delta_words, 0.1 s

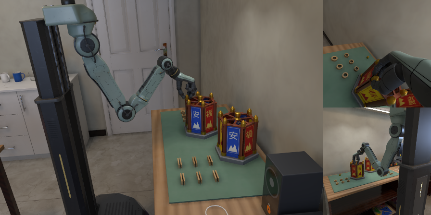R 113 545 1491, 6 100 2, 91 -6 41, 18, tips 20 38 147, 32 73 150, 8 76 150, -13 52 67. Base. Camera 774, -3 38 92, 100 7 0

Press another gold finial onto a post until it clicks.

R up 1 open 19t499490501i499511500m500507500r500498506 B500500500
